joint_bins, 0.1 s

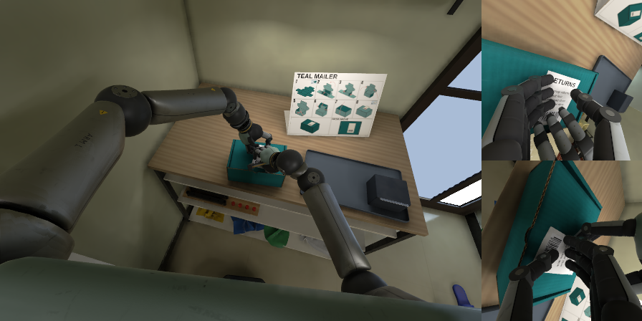R joints 11 7 -22 96 -27 -60 24, 612 -29 956, 57 31 -76, 66 37 65, 8, tips 0 -14 145, 23 12 146, 0 12 147, -23 12 146. L joints 80 10 -112 56 -38 16 -115, 672 -28 960, 13 -47 -87, 16 -86 48, 26, tips 0 23 145, 23 -21 146, 0 -21 146, -23 -17 145. Torso joints 904. Base. Head 6 54. Camera 127 7 1621, 58 6 -82, 10 -99 0

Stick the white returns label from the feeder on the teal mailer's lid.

128 128 128 128 128 128 128 53 128 128 128 128 128 128 128 128 128 128 128 128 129 129 128 130 128 128 128 55 128 128 128 128 128 128 128 128 128 128 128 128 128 128 128 128 128 128
